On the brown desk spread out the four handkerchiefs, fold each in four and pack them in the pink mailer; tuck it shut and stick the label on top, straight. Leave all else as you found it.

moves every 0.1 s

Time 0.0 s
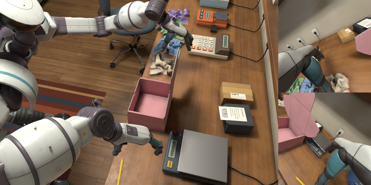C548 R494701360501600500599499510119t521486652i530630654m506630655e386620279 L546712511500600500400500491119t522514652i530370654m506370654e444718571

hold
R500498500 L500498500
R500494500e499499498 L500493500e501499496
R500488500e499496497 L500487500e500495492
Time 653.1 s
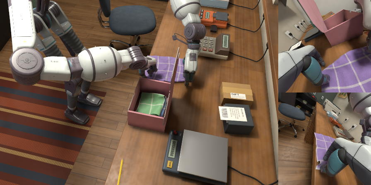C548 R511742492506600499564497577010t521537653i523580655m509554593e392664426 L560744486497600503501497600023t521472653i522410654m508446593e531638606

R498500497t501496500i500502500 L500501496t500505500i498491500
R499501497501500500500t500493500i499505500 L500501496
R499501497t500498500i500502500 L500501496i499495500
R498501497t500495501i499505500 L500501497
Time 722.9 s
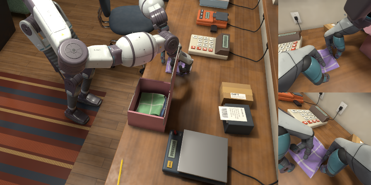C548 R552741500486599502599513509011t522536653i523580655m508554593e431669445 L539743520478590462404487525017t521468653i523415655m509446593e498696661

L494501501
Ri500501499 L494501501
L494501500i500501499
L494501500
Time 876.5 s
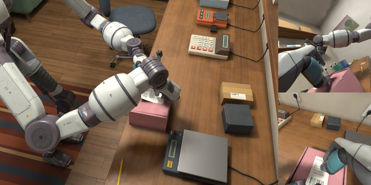C548 R523714435472586543589540477004t522541654i524577655m509554593e414695373 L503710445520551416483586548031t522479653i522410655m509446593e425715594

Ri499504501 Lt499497500
L499500501t499497500
L497500503t500497500
Ri499503501 L497500503
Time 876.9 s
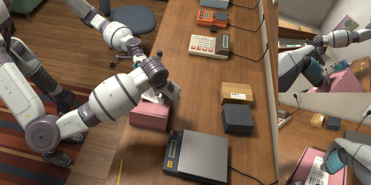C548 R523714435472586543589540477004t522541654i524576655m509554593e414695373 L503710445520551416483586548027t520475653i522410655m509446593e424715594

L496500504
Ri499504501 L496500504
L496500504t501499501
L501499499t502499501
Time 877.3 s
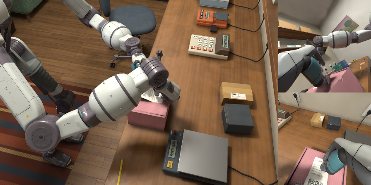C548 R522714435472586543589540477003t522541654i524575655m509554593e414695373 L501710446520550416483586548027t520475653i522410655m509446593e423715595

Ri499506500
hold
L501501500
hold
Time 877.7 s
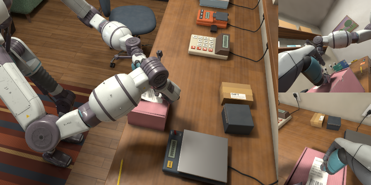C548 R522714435472586543589540477004t522541654i524576654m509554593e414695373 L502710446520551416483586548026t522474654i522410655m509446593e423715595

Lt500500499
R501502499
hold
Ri499504502 Lt499501500
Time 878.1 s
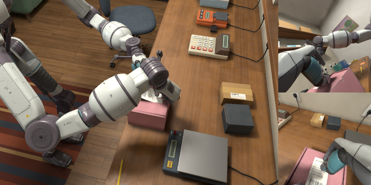C548 R523714435472586543589540477004t522541654i524576654m509554593e414695373 L502710446520551416483586548026t522474653i522410655m509446593e423715595

R500503500t500502500i499506502 Li500502500
R500502500t500505500i500500501 Li501506500
Ri501496500 L501501500501499501500i501506500
R500501500t499501499i500498500 L501501498504497502500t500499500i500502499
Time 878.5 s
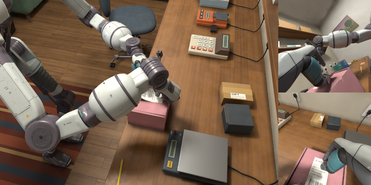C548 R523714435472586543589540477000t522545654i524574655m509554593e414695373 L502710446521551417483586548024t522475653i523414655m509446593e424714596

R500499500t500505499i500496499m500500499 L501501498505496503500t500496500i500503499m500500499
Rt500507498i500495498m500499496 L501501500504497502500t500494499i500504499m500501496e519481515
R500499500i501496499 L500501501e501498502
Rt500497501i500504501m500500499 Lt500495499i500504499m500500496e489510493
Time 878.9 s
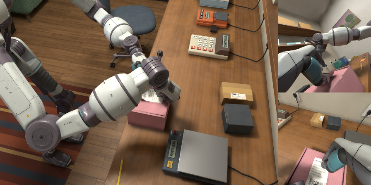C548 R523714435472586543589540477000t522550652i525569654m509554590e414695373 L503711446522556420478583552017t522470652i523418654m509447589e431708601

Ri500504501m500501503 Li500503500m500500496e484515489
R500499500t500499500i499500500m500501502 Lm500500496e482516486
Rt500504499i500495499m500500497 Lt500498500i500502500m500500496e480518483
Lt500497500i500502500m500500496e478519481
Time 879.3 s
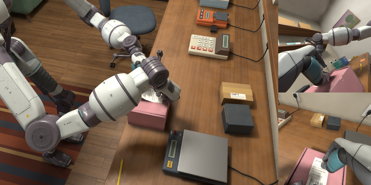C548 R523714435472586543589540477000t522549653i524570654m509554590e414695373 L503710446522556420479583552012t521467652i523422654m509446584e423714595

Rt500503499m500500496 L500502499502499501500t500498500m500499497e489509491
R501499500500500501500t500496501i500502501m500500505 L500502499505496503500t500498500i500501500e504496504
R502499500500501502500 L500501499506495504500t500497500i500502500m500499499e505496504
R503500500501501503500 L500502499507494504500i500503500
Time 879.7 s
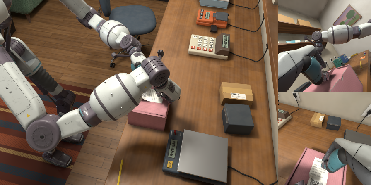C548 R523714435471586543588542477000t522547653i525570655m509554592e415694374 L503711445524561424474579556009t521464652i524423654m509445581e422716594

R504501499501500503500 L500502499508494504500t500497500
R505500498501500504500 L500501499508493505500t500497500i500503499
R505501499501500504500 L500501499508493505500
R506501500501500504500 L500502500509493505500t500498500i500502500
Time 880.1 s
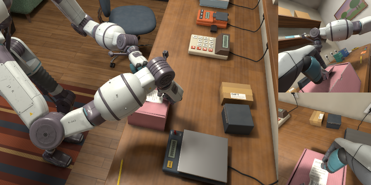C548 R525714434466583545585547477000t521546653i525570655m509554593e418693375 L503712445525571434463570561004t521461652i524427653m509445581e413724583

R505501500501500503500 L501501500509494504500
R503501500500500503500 L501501499508494504500t500499500i500502500
L500500499508493504500t500498500i500502500
L500501498508493505500i500502500
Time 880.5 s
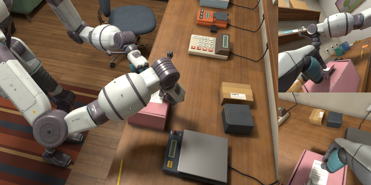C548 R526714434463581545583551478000t521546653i525570655m509554593e421692377 L503713446526580445453560565002t521459652i524429654m509445581e408729572

L500500498508493505500t500497500i500502500
R500500500 L501500499509494504500i500502500
L501500499509494504500t500501501i499495501m500501510
L501500499508494505500t500503501
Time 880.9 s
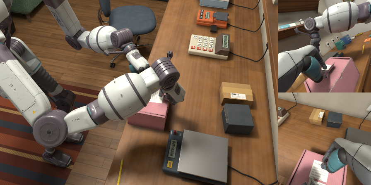C548 R526714434463581545583550478000t521546653i525570655m509554593e420692377 L503714446525587458444549567000t522457652i524429654m509446584e408731561

L501501498508493505500m500500508
L501501498508494504500e515499489
L501501497509494504500t499502501m500499502e522496496
R501501500 L502501499509494505500
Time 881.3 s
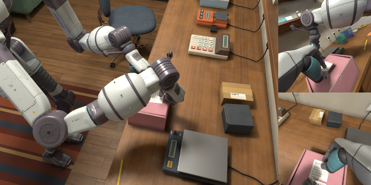C548 R526714434463581545583550478000t521546653i525570655m509554593e420692376 L504714446523593471435537566004t521460653i524425655m509446592e413731556

L502501498508494505500e514498485
L501501497507495504500e515497489
L501500498506496503500e517496496
L501500500504497502500e516495502
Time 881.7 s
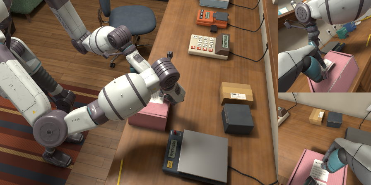C548 R526714434463581545583550478000t521546653i525570655m509554593e421692377 L504714445519597482428526564005t521461654i524425655m509445593e419730551

L501500500502498501500t501499500e512496504
Le507497503
hold
Lt500499499
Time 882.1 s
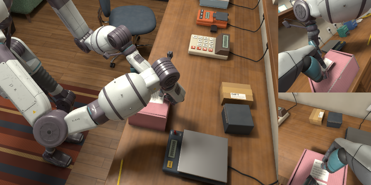C548 R526714434463581545583550478000t521546653i525570655m509554593e421692377 L504714445518597484426524563005t521460654i524425655m509445593e423729553

hold
R500501500 Lt500499499
R499503500
R499504500
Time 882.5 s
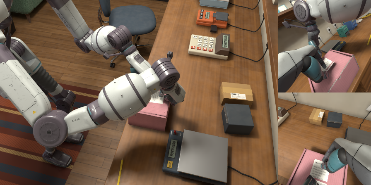C548 R526715434463581545583550478000t521546653i525570655m509554593e420692377 L504715445518597484427524563004t521459653i524425655m509445593e423729553

R500505500
R500506500i499502501
hold
Ri499505502 Lt500500501
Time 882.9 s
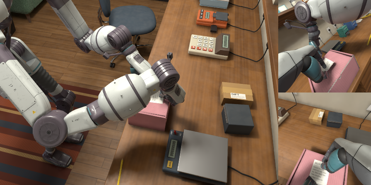C548 R526716434463581545584550478000t522546653i525566654m509554593e420692377 L504714445519597484427524563004t521459653i524425655m509445593e423729553

Ri499507502
R498505501
Ri498508502
Ri498509502
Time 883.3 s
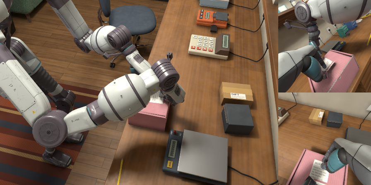C548 R526716434464581545584550478000t521546653i525566654m509554593e420692377 L504714445519597484427524563004t521459654i524425655m509445593e423729553

Ri498510502
Ri498511502
R499505500i498511503 Lt500500499
Ri498512503 L499500500
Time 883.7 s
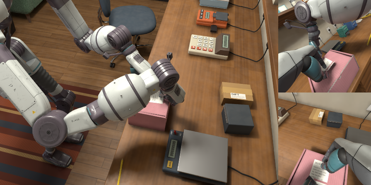C548 R526716434464581545584550478000t521546653i525567654m509554593e420692377 L504714445519597484427524563004t521459654i524425655m509445593e423729553

L498500501
Ri498513503 L497500502
Ri498514504 L498500502
Ri497514504 L498501502
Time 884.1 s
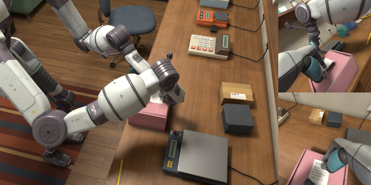C548 R526715434463581545584550478000t521546653i525567654m509554593e420692377 L503714446519597484427525563004t522459653i524425655m509445593e422729553

Ri497515504 L498501501
Ri497516503 L498501501t499500501
L498500502t499501501
R499505500i497517503 L497500502
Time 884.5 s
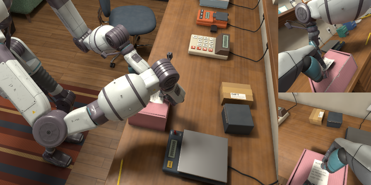C548 R526715434463581545584550478000t521546653i525567654m509554593e420692377 L502714447519597484427525563002t522457653i524424655m509445593e421729554

Ri497518503 L497499502
Ri497518503 L497499502
L498500502
Ri497517504 L499501501
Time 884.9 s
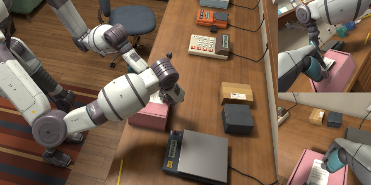C548 R526715434463581545584550478000t521546653i525569654m509554593e420692377 L500714448519597484427525563004t521459654i524424655m509445593e420729555

L499501501
Ri497518504
R500505500
Ri497519503
